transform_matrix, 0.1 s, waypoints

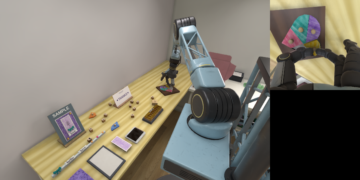R 423 -745 34, 8 -8 -99, 69 -71 12, 5, tips 0 -17 158, 30 100 174, 0 12 160, -30 100 174. Camera 113 572 765, 39 -76 -52, -88 -47 3
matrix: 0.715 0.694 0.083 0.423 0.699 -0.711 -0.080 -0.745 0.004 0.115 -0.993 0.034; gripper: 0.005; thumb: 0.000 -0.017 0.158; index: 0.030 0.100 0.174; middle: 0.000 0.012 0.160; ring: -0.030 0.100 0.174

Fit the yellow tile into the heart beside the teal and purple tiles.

matrix: 0.705 0.704 0.085 0.427 0.709 -0.700 -0.081 -0.746 0.003 0.118 -0.993 0.030; gripper: 0.000; thumb: 0.000 -0.013 0.156; middle: 0.000 0.007 0.158
